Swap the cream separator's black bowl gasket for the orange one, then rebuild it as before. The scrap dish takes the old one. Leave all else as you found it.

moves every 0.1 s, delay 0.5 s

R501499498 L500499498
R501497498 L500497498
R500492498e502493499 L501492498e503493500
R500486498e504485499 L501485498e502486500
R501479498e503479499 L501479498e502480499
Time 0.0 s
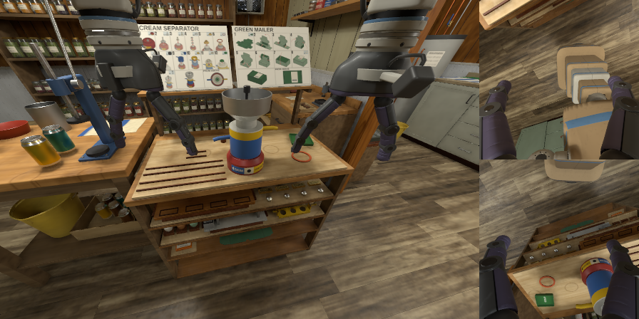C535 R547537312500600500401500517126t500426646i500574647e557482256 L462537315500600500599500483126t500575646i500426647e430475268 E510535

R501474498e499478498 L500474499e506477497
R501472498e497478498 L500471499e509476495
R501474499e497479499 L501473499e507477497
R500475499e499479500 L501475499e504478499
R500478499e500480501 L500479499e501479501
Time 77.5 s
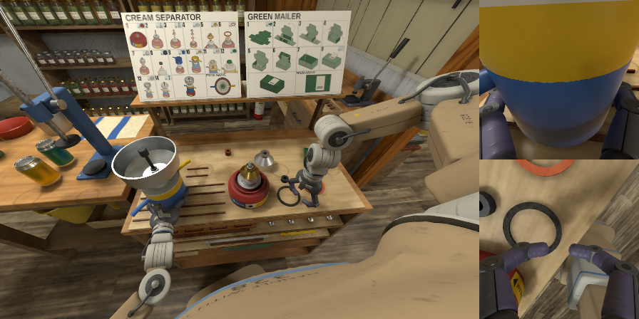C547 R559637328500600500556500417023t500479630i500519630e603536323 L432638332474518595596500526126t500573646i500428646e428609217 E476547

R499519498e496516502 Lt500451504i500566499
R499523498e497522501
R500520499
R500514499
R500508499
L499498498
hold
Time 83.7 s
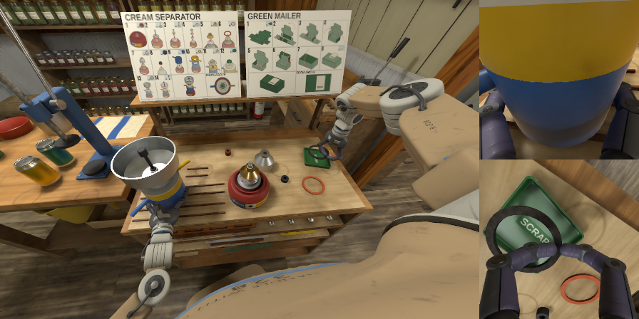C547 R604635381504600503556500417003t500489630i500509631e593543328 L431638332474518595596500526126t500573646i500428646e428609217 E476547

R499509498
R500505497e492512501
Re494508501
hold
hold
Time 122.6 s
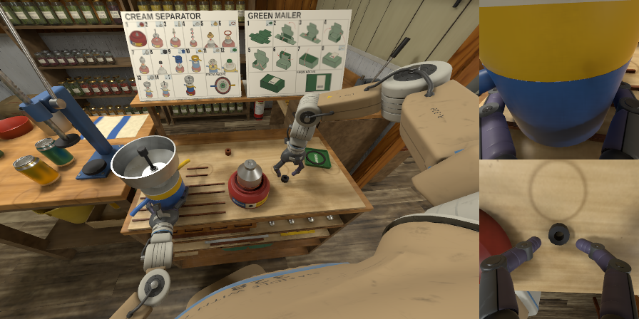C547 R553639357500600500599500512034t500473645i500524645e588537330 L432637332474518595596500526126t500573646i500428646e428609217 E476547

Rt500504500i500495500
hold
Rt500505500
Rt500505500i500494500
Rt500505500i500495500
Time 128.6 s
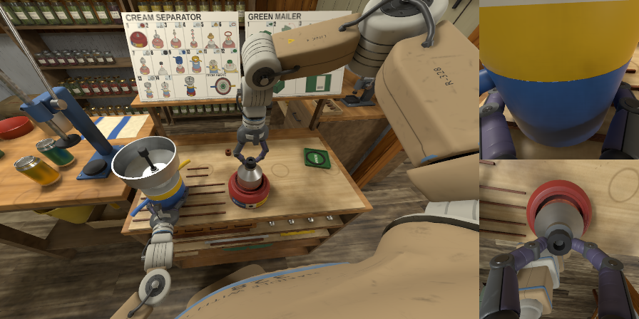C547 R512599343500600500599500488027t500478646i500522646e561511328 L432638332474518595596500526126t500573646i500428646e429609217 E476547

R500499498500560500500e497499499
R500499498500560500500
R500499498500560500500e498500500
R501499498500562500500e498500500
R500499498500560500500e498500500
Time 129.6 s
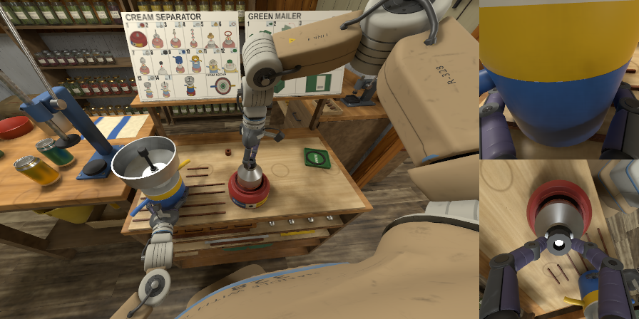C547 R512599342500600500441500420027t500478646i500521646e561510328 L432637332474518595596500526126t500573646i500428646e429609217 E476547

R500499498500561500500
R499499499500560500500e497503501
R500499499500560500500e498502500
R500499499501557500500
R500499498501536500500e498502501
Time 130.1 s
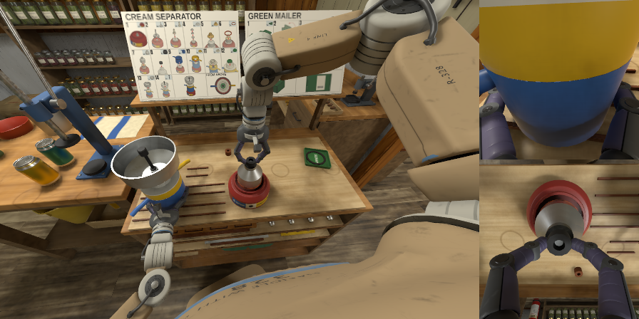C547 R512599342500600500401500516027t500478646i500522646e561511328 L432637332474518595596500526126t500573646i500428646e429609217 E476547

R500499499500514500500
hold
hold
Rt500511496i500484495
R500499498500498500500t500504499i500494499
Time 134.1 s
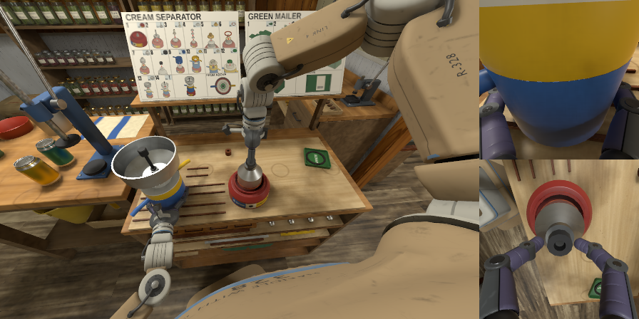C547 R512599343500600500507500600040t500471646i500528647e558503324 L432638332474518595596500526126t500573646i500428646e429609217 E476547

R501499499500507500500t500505500i500494500
R500499499500513500500t500503499i500494498
R500499499500531500500t500508497i500487495
R500499499501549500500t500513495i500480492
R500498499501560500500t500514495i500479492
R500498498500561500500t500515495i500479492
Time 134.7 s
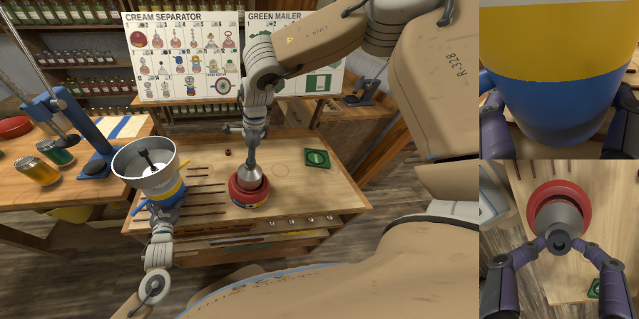C547 R512599343500600500512500599030t500476646i500523647e558503324 L432638332474518595596500526126t500573646i500428646e429609217 E476547

R500498499500560500500
R500498499500561500500
R500498499501562500500
R500498499501561500500
R500498498500560500500e498501500
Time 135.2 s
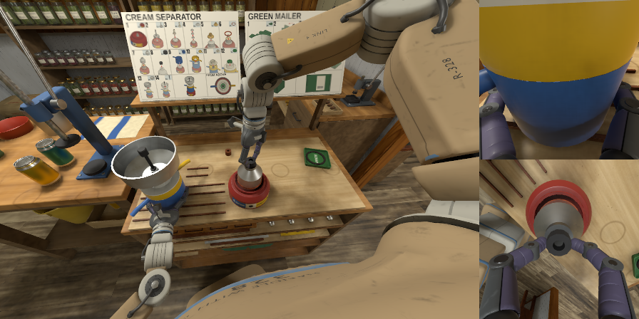C547 R512599343500600500575500566027t500477646i500521646e559507326 L432637332474518595596500526126t500573646i500428646e429609217 E476547

R500498498500560500500
R500498498500561500500e498500500
R500498499500561500500e498500500
R500498499500561500500e498500500
R501498499500561500500e498500500
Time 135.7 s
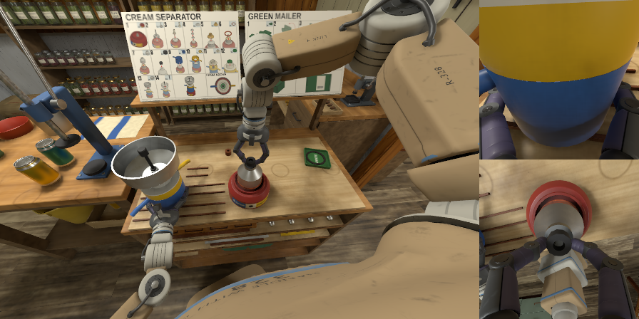C547 R512600343500600500593500463027t500478646i500521646e561511328 L432637332474518595596500526126t500573646i500428646e428609217 E476547

R501498499500562500500
R500498499501560500500e498499499
R500498499501561500500
R500498498500560500500e498498499
R500498499500561501500
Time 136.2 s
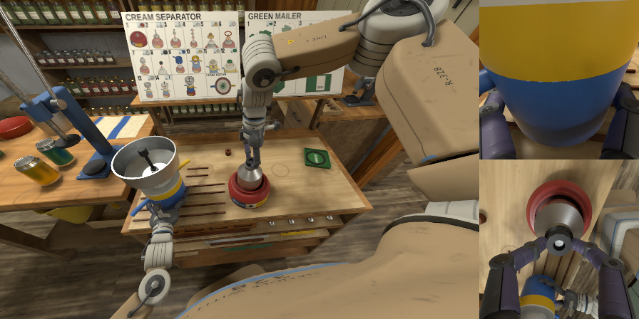C547 R512600343500600500509500400027t500478646i500521646e561511328 L432638332474518595596500526126t500573646i500428646e429609217 E476547

R500498499500561500500e498498499
R501498499500560500500
R500498498500562500500e498498499
R500498498500561500500e498497499
R500498499500561500500
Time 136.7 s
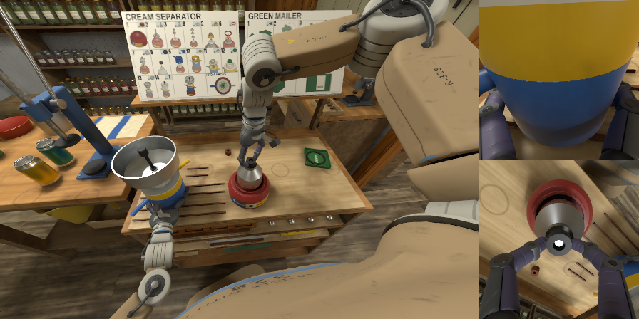C547 R512600343500600500415500447027t500478646i500521646e561511328 L432637332474518595596500526126t500573646i500428646e429609217 E476547

R500498499500561500500e500505502
R501498499501556500500e500501500
R500498498501535500500
R500498498500514500500
hold
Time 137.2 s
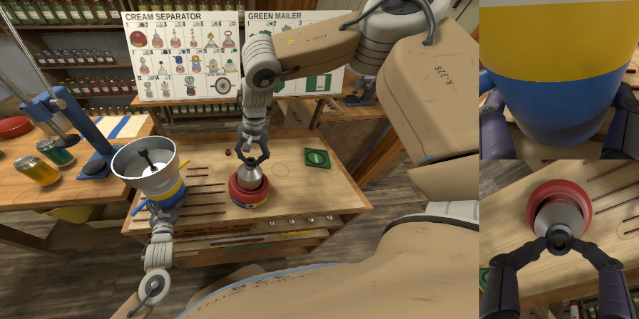C547 R512600343500600500420500561027t500478646i500521646e560511328 L432638332474518595596500526126t500573646i500428646e429609217 E476547

hold
hold
hold
R501498498
hold
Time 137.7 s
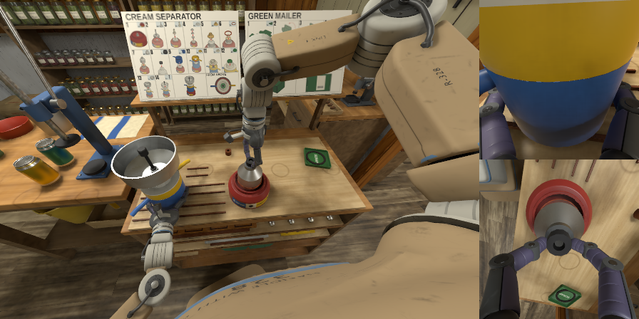C547 R512600343500600500463500593027t500478646i500521646e560512328 L432637332474518595596500526126t500573646i500428646e428609217 E476547

hold
Rt500511497i500484495
R501498499500498500500t500504499i500494499
R501498499500494500500t500499500i500501500
R500498499500487500500t500497500i500503500
R500498498500469500500t500495500i500504500
R500498498500451500500e497492497
R500499498500442500500t500498500
R500499499500439500500i500502500e495490495
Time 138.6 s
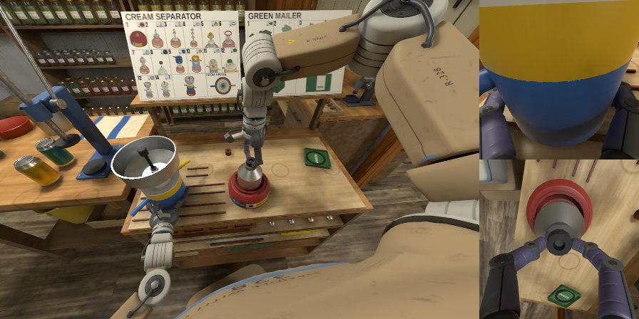C547 R512599343500600500459500591029t500477646i500523647e561512328 L432637332474518595596500526126t500573646i500428646e429609217 E476547

R500499499500439500500
R500498499500439500500
R500498499500439500500t500499500
R500498498500439500500e498498499
R500498498500440500500e499503502
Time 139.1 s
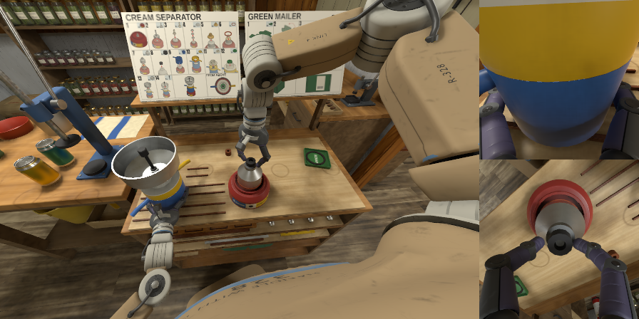C547 R512600343500600500405500531038t500472646i500527647e560508327 L432638332474518595596500526126t500573646i500428646e429609217 E476547

R500499498500440500500
R501499499500440500500e498502501
R500499499500438500500
R500499499500439500500e498501500
R500498499501439500500
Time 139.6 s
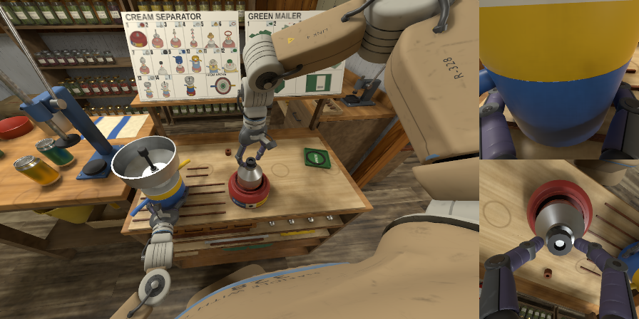C547 R512600342500600500430500428040t500471646i500528647e559506326 L432638332474518595596500526126t500573646i500428646e429609217 E476547

R500498498501440500500e499502501
R500498498500440500500
R500499499500441500500e498503501
R500499499500439500500
R501499498500439500500e499502501
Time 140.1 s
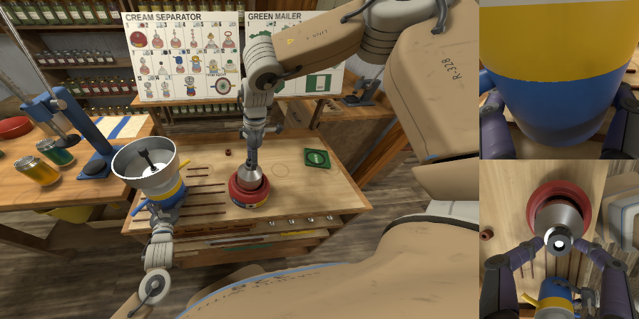C547 R512600343500600500532500405040t500471646i500528647e559505325 L432638332474518595596500526126t500573646i500428646e429609217 E476547

R500498498500438500500
R500498499500438500500e499503501
R500498499501440500500
R501499499500440500500e499503501
R500499499500440500500
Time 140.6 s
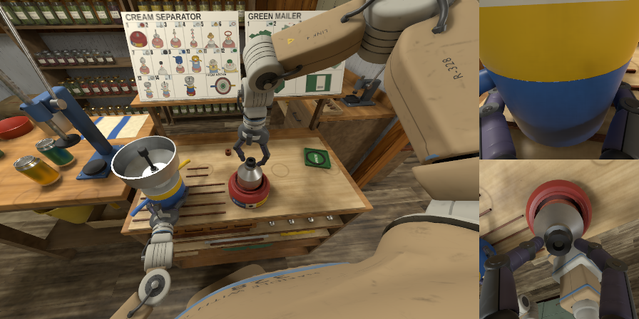C547 R512600343500600500599500484040t500471646i500528647e559505325 L432638332474518595596500526126t500573646i500428646e429609217 E476547

R500499498500439500500
R500498498500444500500
R500498498500463500500
R500498499500487500500
hold
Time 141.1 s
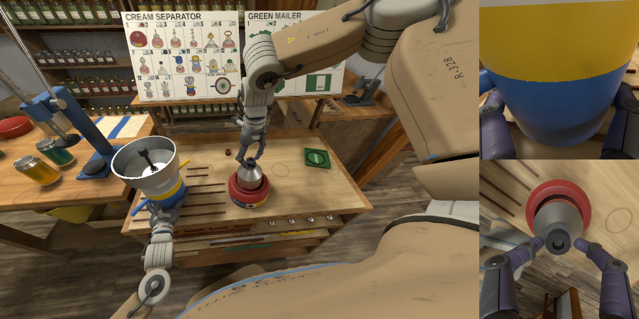C547 R512600343500600500557500582040t500471646i500528647e559505325 L432637332474518595596500526126t500573646i500428646e428609217 E476547

hold
hold
hold
R500499499t500505500i500494500
R500499499501502500500
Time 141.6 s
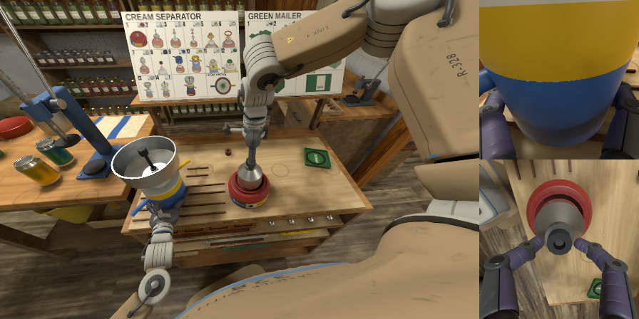C547 R512599343500600500508500600040t500471646i500528647e558503324 L432637332474518595596500526126t500573646i500428646e428609217 E476547

R500499499501506500500t500505500i500494500
R500499498500513500500t500505500i500494500
R500499499500532500500t500503499i500495498
R500499499500550500500t500508497i500487495
R500498499500559500500t500513495i500480492
R500498498500560500500t500515495i500479492
R500498499501560500500i500479492
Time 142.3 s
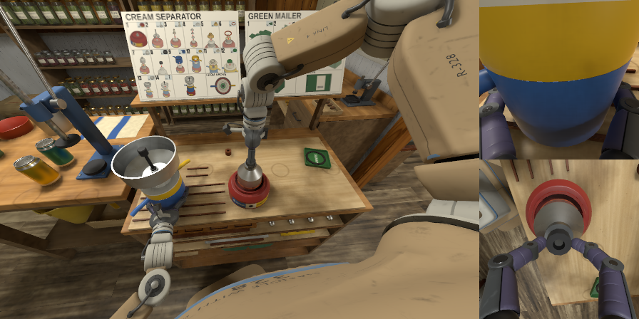C547 R512599343500600500517500598030t500476646i500523647e558503324 L432637332474518595596500526126t500573646i500428646e428609217 E476547

R500498499501561500500
R500498499500560500500
R500498499500561500500
R500498498500562500500e499502501
R500498498501561500500
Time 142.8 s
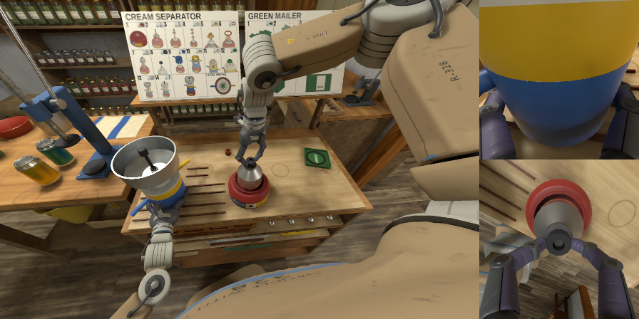C547 R512600343500600500593500538027t500477646i500521646e560509327 L432637332474518595596500526126t500573646i500428646e428609217 E476547

R500498499501561500500e498497499
R500498499500560500500
R500498499500561500500e498498499
R501498499500560500500e498498499
R501498498500560500500e498498499
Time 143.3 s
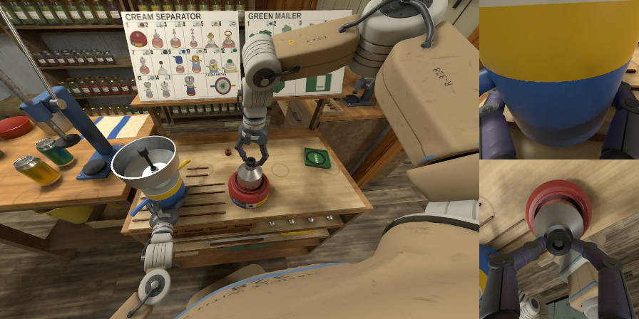C547 R512600343500600500575500434027t500477646i500521646e561512328 L432638332474518595596500526126t500573646i500428646e429609217 E476547

R500498498500561500500e499500500
R500498499501561500500
R501498499501561500500e498500500
R501498499500561500500
R500498498500560500500e498499499
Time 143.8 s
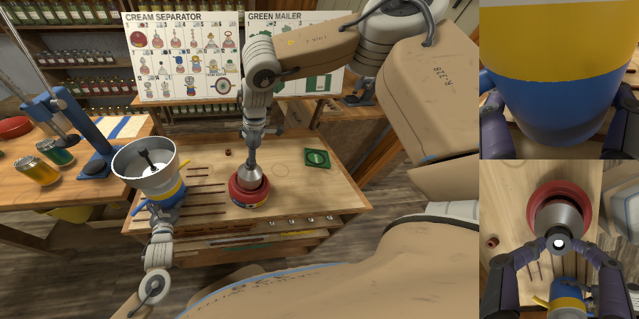C547 R512600343500600500466500406027t500477646i500521646e561511328 L432638332474518595596500526126t500573646i500428646e429609217 E476547

R501498498500560500500
R501498498500561500500e499500500
R500498499500561501500e498497499
R500498499501561500500
R501498498500560500500e499503501
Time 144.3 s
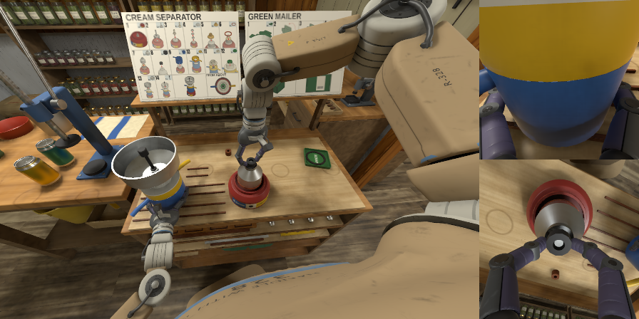C547 R512600343500600500401500488027t500477646i500521646e561511328 L432637332474518595596500526126t500573646i500428646e429609217 E476547

R501498498500556500500
R500498498500537500500e499500500
R500498498500514500500
hold
hold
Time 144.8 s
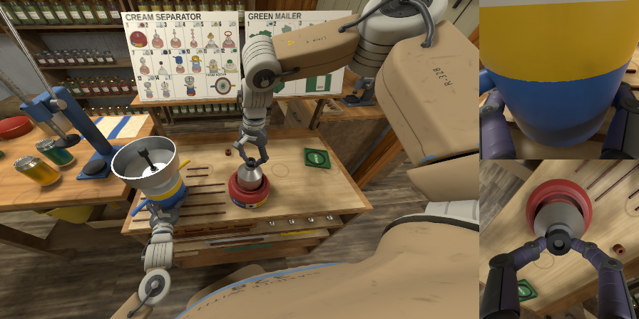C547 R512600343500600500435500576027t500478646i500521646e561512328 L432637332474518595596500526126t500573646i500428646e429609217 E476547

R500498499500499500500t500511497i500484495
R500498499500497500500t500504499i500494499
R500498498500493500500t500499500i500501500
R500498498500487500500t500497500i500503500
R500498498500469500500t500495500i500504500
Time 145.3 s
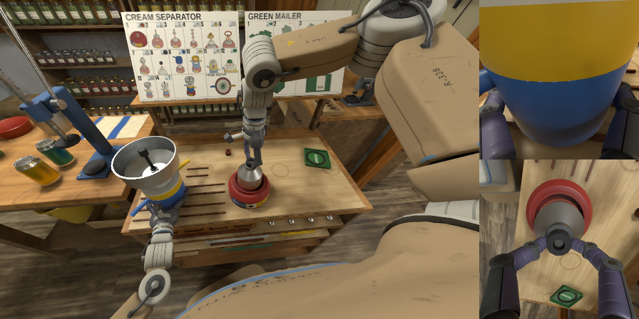C547 R512600342500600500464500593027t500478646i500521646e561512328 L432638332474518595596500526126t500573646i500428646e429609217 E476547

R500499499500451500500t500495500i500505500
R501499499500441500500t500498500e496491496
R500498499500439500500
R500498498500440500500
R500499498500440500500i500500499
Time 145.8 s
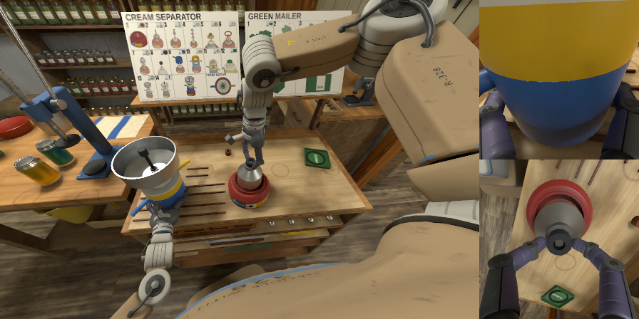C547 R512600343500600500435500576036t500473646i500525647e560511328 L432638332474518595596500526126t500573646i500428646e429609217 E476547

R500499499500440500500
R500498499500438500500
R500498499500439500500e499501500
R500498499500440500500
R501499499500439500500e500504502
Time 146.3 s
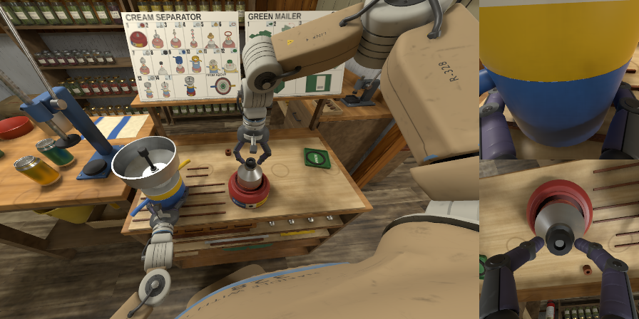C547 R512600343500600500401500488040t500472646i500528647e559507326 L432638332474518595596500526126t500573646i500428646e429609217 E476547

R500499498501439500500
R500499498500439500500e498501500
R500498499500440500500
R500498499500439500500e498502501
R500498498501439500500
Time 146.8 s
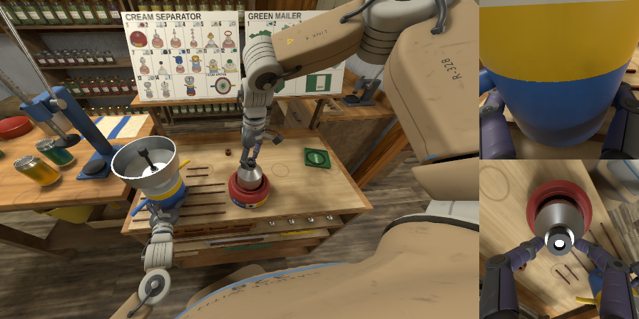C547 R512600343500600500467500406039t500472646i500528646e559506326 L432637332474518595596500526126t500573646i500428646e428609217 E476547

R501499498500438500500e499502501
R501499499500439500500
R500499499500438500500e498503501
R500498498501440500500
R500499498500438500500e499502501
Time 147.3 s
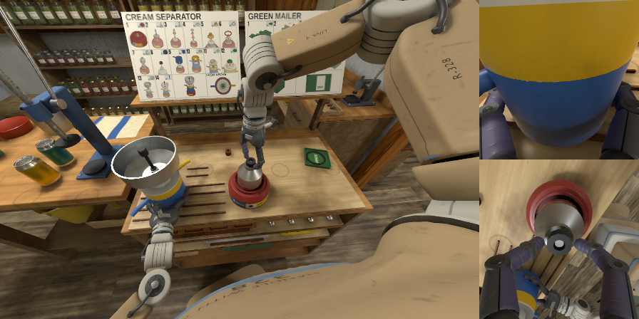C547 R512600343500600500569500428040t500472646i500528646e559506325 L432638332474518595596500526126t500573646i500428646e429609217 E476547

R500498499500438500500
R500499499500440500500e498503501
R500498499500440500500
R501499499500439500500
R500498499501443500500
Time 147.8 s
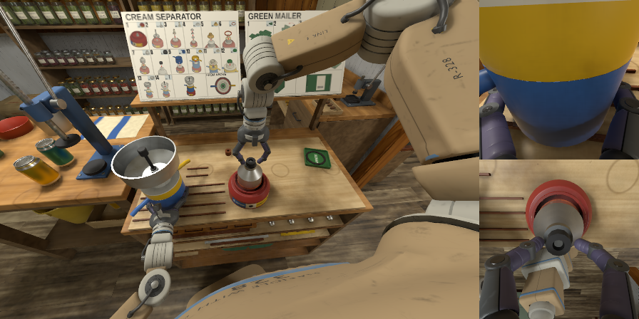C547 R512600343500600500595500530040t500472646i500528646e559505325 L432637332474518595596500526126t500573646i500428646e429609217 E476547

R500499498500463500500
R500498498500486500500
hold
hold
R500499499500501500500t500505500i500496500 Lt500454504i500569498
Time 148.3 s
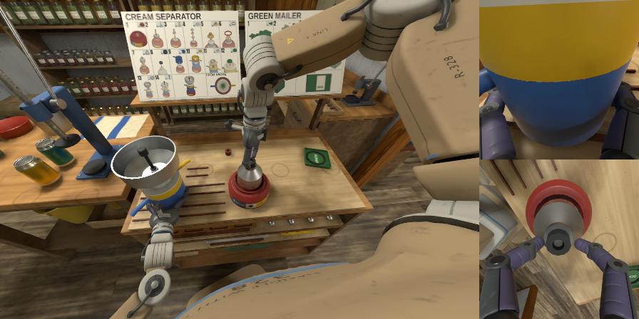C547 R512600343500600500511500599040t500472646i500528646e558503324 L432637332474518595596500526126t500573646i500428646e428609217 E476547

R500499499500503500500
R500499499500507500500t500505500i500496500
R500499499500513500500t500505500i500496501
R500499499500531500500t500500499i500496501
R500498499501550500500t500502500i500499500
R500499499501559500500t500507498i500491497
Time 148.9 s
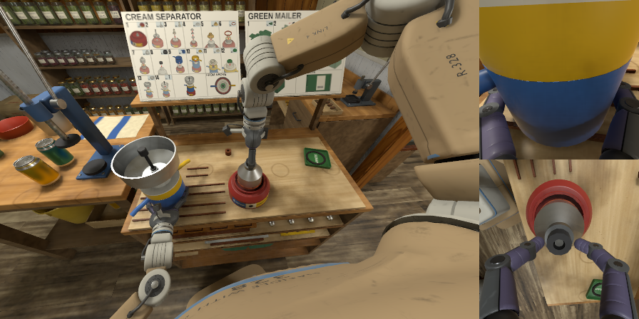C547 R512600343500600500507500600035t500474646i500527646e558503324 L432637332474518595596500526126t500573646i500428646e428609217 E476547

R501499498500560500500t500514496i500484494
R501499499500560500500t500516494i500480492
R501499499500562500500
R500498499500562500500t500516495i500480493
R500498498500561500500
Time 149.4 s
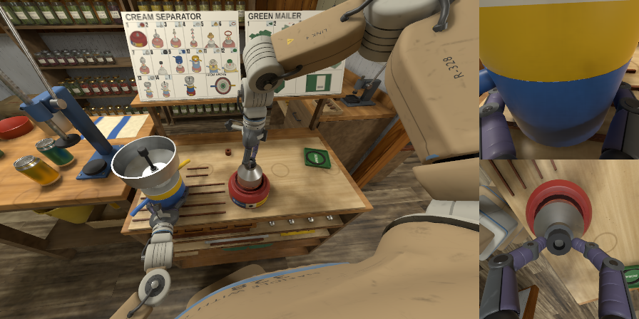C547 R512600343500600500558500581030t500476646i500524647e559506326 L432637332474518595596500526126t500573646i500428646e428609217 E476547

R500498498500560500500e498502501
R501498499500560500500
R501499498500560500500e497498499
R501499498500561500500
R500498498500560500500e497500500
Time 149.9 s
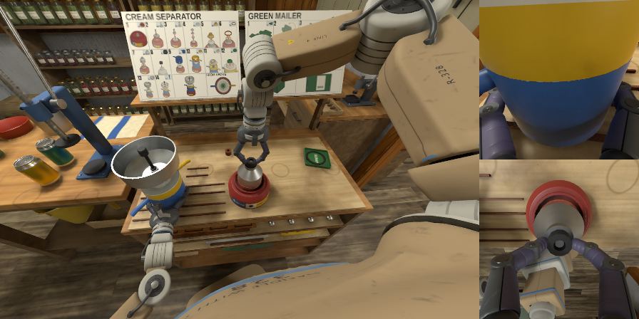C547 R512600343500600500596500474027t500479646i500522646e561512328 L432637332474518595596500526126t500573646i500428646e429609217 E476547

R500499499500561500500e498500500
R500499498500561500500
R500498498500561500500e497500500
R500498498500560500500
R500499498500560500500e497499499
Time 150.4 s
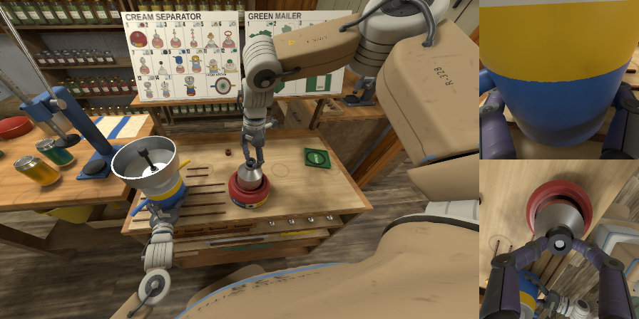C547 R512600343500600500531500405027t500479646i500523646e561512328 L432637332474518595596500526126t500573646i500428646e429609217 E476547

R500499498500561500500
R500498499500561500500e497498499
R500498499500562500500
R500498499500562500500e498500500
R500499499501562500500e499498499
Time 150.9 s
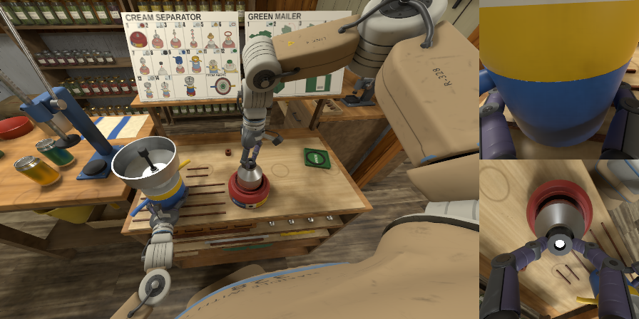C547 R512600343500600500429500429027t500479646i500523646e561512328 L432638332474518595596500526126t500573646i500428646e429609217 E476547

R500498499501560500500t500515494i500479492
R500498499500561500500e501505502
R500499499500557501500e499501500
R500498499501537500500
R500498499501515500500
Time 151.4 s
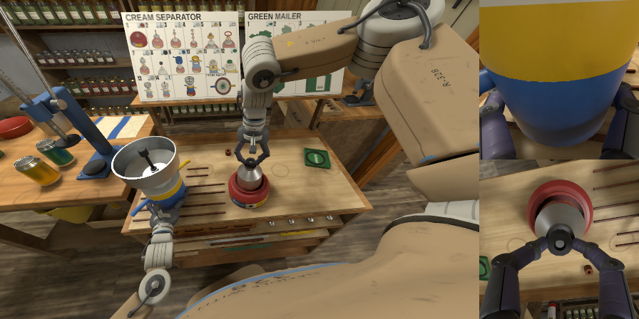C547 R512600343500600500405500532027t500479646i500523646e560511328 L432638332474518595596500526126t500573646i500428646e429609217 E476547

hold
hold
R500498499500499500500t500511496i500484494
R500498499500497500500t500504499i500494499
R500498499500493500500t500499500i500501500
